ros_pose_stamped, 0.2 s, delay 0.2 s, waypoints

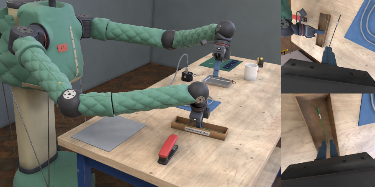R 990 -129 25, -3 43 -90, -6 90 43, 12. L 991 25 219, 2 -44 -90, -7 89 -44, 0. Camera 1392 -1455 720, -43 82 -38, 88 48 4
right_pose: {position: {x: 0.9899, y: -0.1289, z: 0.0246}, orientation: {x: 0.031, y: -0.975, z: -0.219, w: 0.006}}
right_gripper: {position: 0.0120}
left_pose: {position: {x: 0.9906, y: 0.0250, z: 0.2189}, orientation: {x: -0.034, y: 0.973, z: -0.228, w: 0.004}}
left_gripper: {position: 0.0000}

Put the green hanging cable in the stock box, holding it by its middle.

right_pose: {position: {x: 0.9882, y: -0.1374, z: 0.0443}, orientation: {x: 0.030, y: -0.976, z: -0.216, w: 0.005}}
left_pose: {position: {x: 0.9907, y: 0.0248, z: 0.2186}, orientation: {x: -0.039, y: 0.973, z: -0.225, w: 0.007}}
left_gripper: {position: 0.0001}
